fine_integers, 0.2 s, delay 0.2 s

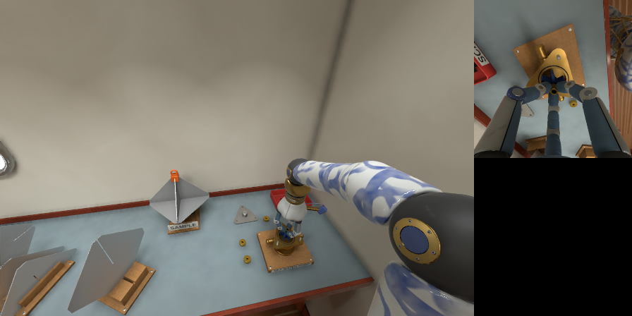R 452 54 118, 0 0 -100, -86 51 0, 8, tips 0 -12 146, 11 8 147, -9 6 147. Base. Camera 28 165 668, 83 13 -54, 16 -99 0
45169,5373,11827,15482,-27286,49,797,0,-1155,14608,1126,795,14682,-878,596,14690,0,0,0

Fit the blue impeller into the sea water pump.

45207,5323,10384,13285,-28487,76,0,0,-660,14378,252,336,14264,-181,449,14380,-5,0,1
